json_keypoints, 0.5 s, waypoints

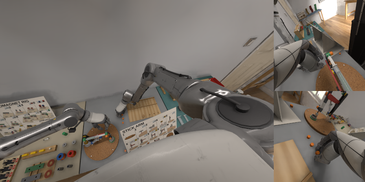R 514 -51 19, 0 0 -100, -33 94 0, 20, tips 16 32 134, 26 69 136, 7 69 135, -11 44 71. L 381 101 212, -21 3 -98, 16 99 -1, 11, tips 16 -37 134, 25 -64 136, 7 -64 135, -11 -65 131. Base. Head -24 52. Camera 125 -30 855, 56 -25 -79, -41 -91 0
{"right": {"points": [514.5, -51.3, 138.6, 521.1, -69.7, 18.5, 507.6, -31.7, 18.7], "thumb": [15.5, 32.3, 134.5], "index": [25.5, 68.8, 135.6], "middle": [7.0, 69.0, 135.3], "ring": [-10.8, 43.5, 71.2]}, "left": {"points": [405.7, 97.1, 329.1, 383.2, 116.0, 211.7, 378.1, 85.4, 211.8], "thumb": [16.3, -37.1, 134.3], "index": [25.1, -64.5, 135.9], "middle": [6.7, -64.1, 135.3], "ring": [-11.2, -64.8, 131.4]}, "base": [0.0, 0.0, 0.000], "head": [-0.420, 0.908]}

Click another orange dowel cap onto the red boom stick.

{"right": {"points": [514.6, -50.0, 134.3, 519.4, -64.7, 14.3, 509.5, -35.9, 14.2], "thumb": [16.6, 38.4, 134.4], "index": [25.5, 62.8, 135.6], "middle": [7.0, 64.0, 135.3], "ring": [-10.8, 43.5, 71.3]}, "left": {"points": [405.7, 98.0, 329.0, 383.5, 117.5, 211.6, 378.5, 86.6, 211.6], "thumb": [16.7, -37.1, 134.3], "index": [25.1, -64.4, 135.9], "middle": [6.9, -64.2, 135.0], "ring": [-11.2, -65.2, 131.4]}, "base": [-0.1, 0.3, 0.000], "head": [-0.434, 0.914]}
